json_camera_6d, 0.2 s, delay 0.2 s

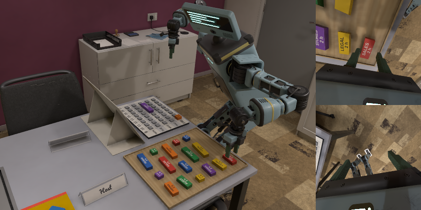R 101 -370 2097, -3 87 49, 16 -48 86, 110. L 359 233 1412, -3 87 50, 80 -28 53, 48. Base. Camera 945, 4 -87 -50
{"right": {"position": [0.101, -0.370, 2.097], "rotation": [-0.986, -0.108, 0.127, 0.163, -0.479, 0.863], "gripper": 0.110}, "left": {"position": [0.359, 0.233, 1.412], "rotation": [-0.593, -0.415, 0.690, 0.805, -0.277, 0.525], "gripper": 0.048}, "base": [0.000, 0.000, 0.000]}

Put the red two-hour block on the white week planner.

{"right": {"position": [0.101, -0.370, 2.097], "rotation": [-0.986, -0.108, 0.127, 0.164, -0.479, 0.863], "gripper": 0.110}, "left": {"position": [0.354, 0.251, 1.419], "rotation": [-0.537, -0.431, 0.725, 0.843, -0.247, 0.477], "gripper": 0.048}, "base": [0.000, 0.000, 0.000]}
